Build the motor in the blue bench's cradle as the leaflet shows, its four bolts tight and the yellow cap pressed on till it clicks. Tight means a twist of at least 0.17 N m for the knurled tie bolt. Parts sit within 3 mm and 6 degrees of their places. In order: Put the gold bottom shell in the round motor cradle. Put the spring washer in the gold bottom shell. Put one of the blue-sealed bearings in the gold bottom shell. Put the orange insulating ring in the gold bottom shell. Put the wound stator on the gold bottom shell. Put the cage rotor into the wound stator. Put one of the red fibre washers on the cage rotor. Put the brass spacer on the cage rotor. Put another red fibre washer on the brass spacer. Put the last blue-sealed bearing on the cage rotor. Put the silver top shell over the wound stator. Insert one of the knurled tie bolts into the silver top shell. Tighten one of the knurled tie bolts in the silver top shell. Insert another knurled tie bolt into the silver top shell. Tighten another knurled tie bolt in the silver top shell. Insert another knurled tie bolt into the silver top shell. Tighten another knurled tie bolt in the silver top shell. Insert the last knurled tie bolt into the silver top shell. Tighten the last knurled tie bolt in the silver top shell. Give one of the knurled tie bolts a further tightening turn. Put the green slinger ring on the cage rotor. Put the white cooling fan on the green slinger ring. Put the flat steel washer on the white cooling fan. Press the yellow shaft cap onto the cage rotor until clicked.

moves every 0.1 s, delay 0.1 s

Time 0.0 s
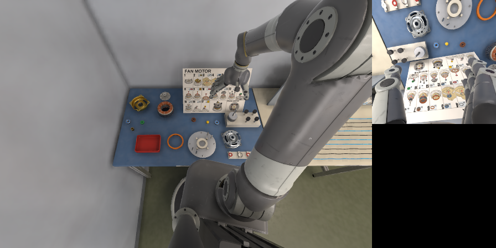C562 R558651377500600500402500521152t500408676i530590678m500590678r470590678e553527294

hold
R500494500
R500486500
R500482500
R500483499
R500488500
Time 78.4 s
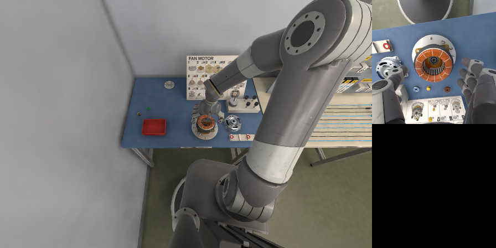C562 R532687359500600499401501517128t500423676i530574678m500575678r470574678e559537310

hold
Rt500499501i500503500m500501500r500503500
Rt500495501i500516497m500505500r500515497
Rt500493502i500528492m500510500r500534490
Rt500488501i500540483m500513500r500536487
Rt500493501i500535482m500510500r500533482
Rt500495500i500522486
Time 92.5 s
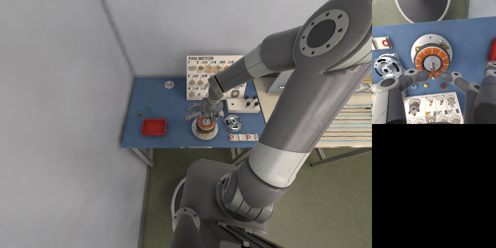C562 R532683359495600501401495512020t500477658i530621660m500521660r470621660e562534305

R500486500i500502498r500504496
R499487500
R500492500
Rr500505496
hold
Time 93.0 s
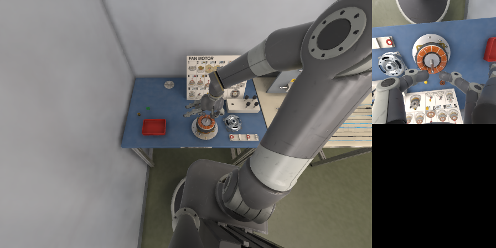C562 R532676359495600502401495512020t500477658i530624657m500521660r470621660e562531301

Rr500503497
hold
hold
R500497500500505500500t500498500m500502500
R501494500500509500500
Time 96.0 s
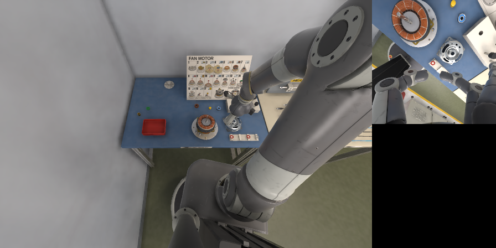C562 R567671350502600502577498564024t500475658i530624657m500523660r470625656e555525288

R519502495500527500500
R519503495500527500500
R519503495500527500500
R519503495500527500500
R519503495500527500500
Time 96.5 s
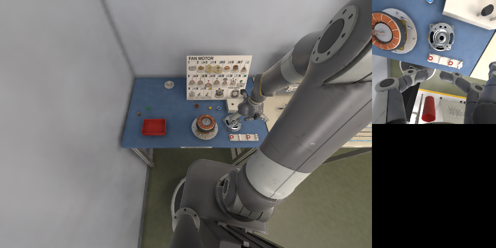C562 R577672348501600500598499522024t500475658i530624657m500523660r470625656e557526290

R519504495500528500500
R518504496500527500500
R517505496500527500500e506503505
R516506496500527500500
R517507496500527499500
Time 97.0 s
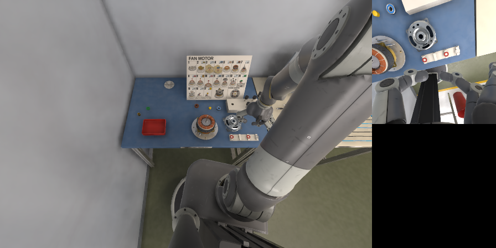C562 R588675345500600499593500464024t500475658i530624657m500523660r470625656e559527293

R516508496500527499500
R514509496500527500500
R513510497500527500500
R512513497500528500500
R511515497501528500500
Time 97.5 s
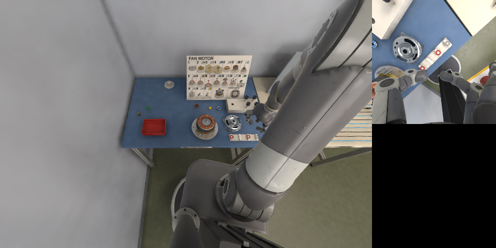C562 R596679343500600499566499425024t500475658i530624657m500523660r470625656e561530299

R509518498501527499500
R508522498500527499500
R506528499500526500500
R504532499501523500500
R502529498501514499500
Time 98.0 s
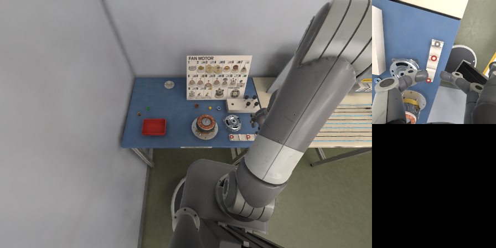C562 R601689342500600499518499402024t500475658i530624657m500523660r470625656e564537309

R500522499500505499500
R500511499500501500500
R500503500
hold
hold
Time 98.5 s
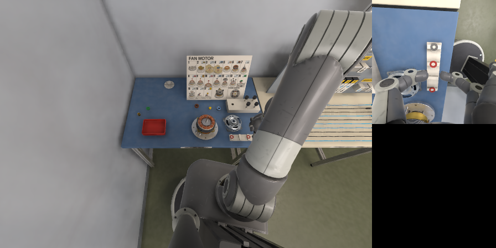C562 R602701342500600500500500400024t500475658i530624657m500523660r470625656e568543316

hold
hold
hold
R500510500
R499520501
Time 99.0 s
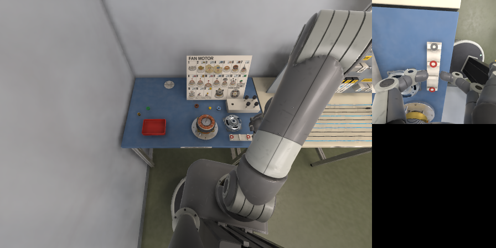C562 R602701342500600500500500400024t500475658i530624657m500523660r470625656e568543316

R499526502
R500526501e518517511
R500520500e516513507
R500512500
R499505500
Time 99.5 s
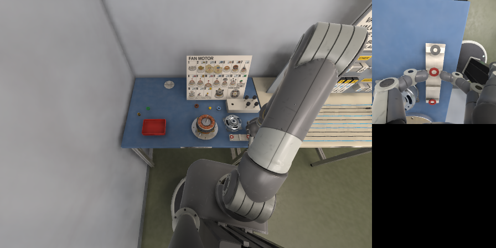C562 R602714342500600500500500400024t500475658i530624657m500523660r470625656e575551322

hold
hold
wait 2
Rt500505500m500496500
hold
Rt500505500m500496500
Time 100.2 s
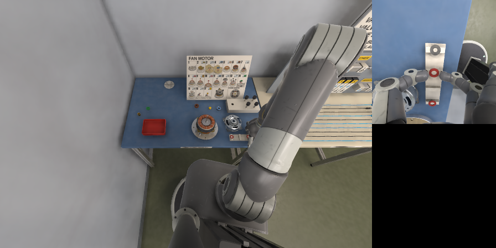C562 R602714342500600500500500400020t500477658i530624657m500521660r470625656e576552322

Rt500504500m500496500
Rm500496500
Rt500499500m500499500r500499501
Rt500500499i500498503m500497498r500496503
Rt500502498i500495505m500494497r500493506
Rt500503498i500493506m500494497r500493506
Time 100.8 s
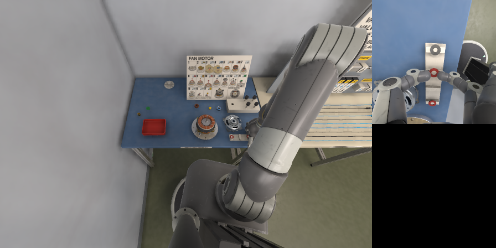C562 R602714342500600500500500400013t500480657i530624657m500517660r470624658e576552322

Rt500504498i500492506m500493497r500492506
Ri500492506r500492506
Ri500492506r500492506
Ri500492505r500492505
Ri500492505r500492505
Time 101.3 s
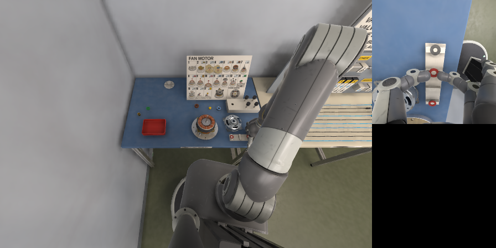C562 R602714342500600500500500400013t500480657i530613666m500517659r470612667e576552322

Ri500492505r500492505
R500495500i500492505r500492505
R499484500i500492504r500492504
R496472501500499500500
R492461501500498500500t500505498i500496502m500492497
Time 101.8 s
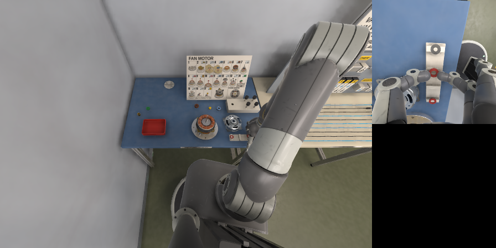C562 R601713342500600500500500400013t500480657i530602673m500517660r470601674e574550321

R486456503500497500500i500496502r500497501
R480456505499495500500
R475459506499494500500
R469463507499494500500
R464467508499493500500
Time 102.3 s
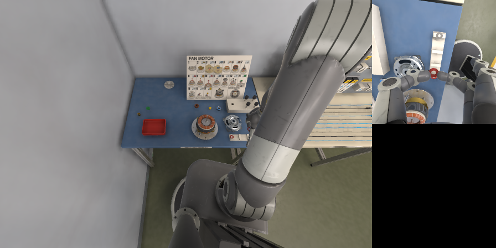C562 R593689344500600501508501400013t500480658i530595676m500517660r470595676e557535308

R460472510499493500500
R457477511499493500500e483488477
R455481511500492500500e486491480
R455484511500492501500
R453488511499492501500
